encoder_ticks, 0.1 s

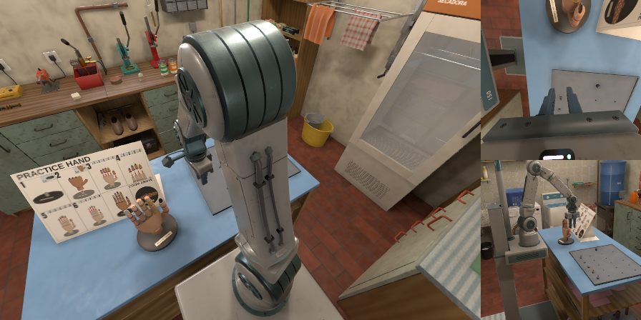R joints -16 9 -14 129 4 42 -100, 418 17 226, 0 0 -100, 99 15 0, 22. Torso joints 605. Base. Camera -9 110 776, 58 -35 -74, -51 -86 0
1870,2153,1888,3519,2091,2522,915,22,605,0,0,2048

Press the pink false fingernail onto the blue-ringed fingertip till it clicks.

1963,2194,1859,3526,2112,2481,793,22,605,0,0,2048
